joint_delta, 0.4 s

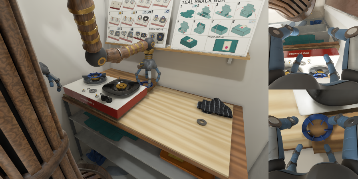R joints -23 24 63 86 -21 -95 -50, 617 -457 921, 3 -1 -100, 99 16 3, 123, tips 0 -71 179, 71 0 179, 0 71 179, -72 0 179. L joints -2 -39 -13 140 -5 -94 -66, 268 139 983, 12 -8 -99, -22 97 -10, 120, tips 0 70 179, 69 0 179, 0 -69 179, -69 0 179. Torso joints 616. Base. Camera -374 -473 1362, 88 11 -47, 12 -99 -1

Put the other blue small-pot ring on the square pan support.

R501497481484505512463501t500500500i501500500m500500500r499500500 L500500500500500500500501t500500500i500500500m500500500r500500500 B500500500
